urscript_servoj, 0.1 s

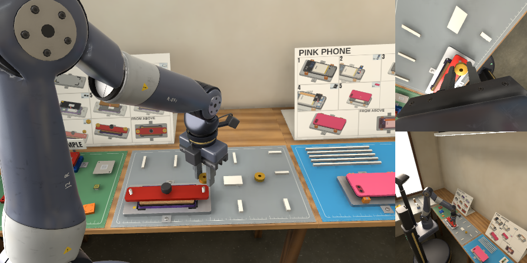R joints 53 23 102 -1 56 1, 285 -297 87, -1 0 -100, -80 -60 1, 29. Torso joints 422. Base. Camera -196 -207 596, 79 -13 -60, -20 -98 -4
servoj([0.9177, 0.3938, 1.7727, -0.0097, 0.9758, 0.0127])
rq_move(187)
set_torso([0.422])
set_base([0.000, 0.000, 0.0000])

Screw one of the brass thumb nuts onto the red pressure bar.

servoj([0.9118, 0.4155, 1.7966, -0.0013, 0.9345, -0.0646])
rq_move(202)
